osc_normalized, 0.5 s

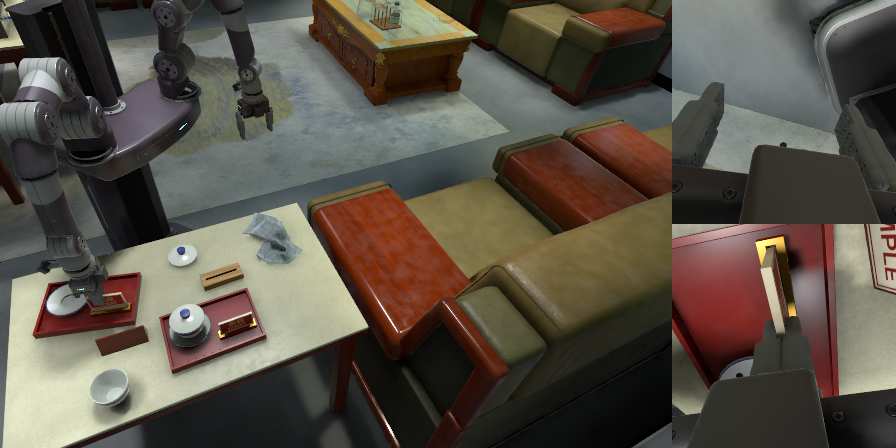R 243 -455 693, 0 0 -100, 60 -80 0, 5. L 295 261 825, 1 0 -100, -53 -85 -1, 94. Base. Camera 1059 -822 1692, -26 65 -71, 91 42 5

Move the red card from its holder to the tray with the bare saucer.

[-0.001, 0.001, -0.038, 0.000, 0.000, 0.000, 1.00, 0.000, 0.000, 0.000, 0.000, 0.000, 0.000, -1.00, 0.000, 0.000, 0.000]
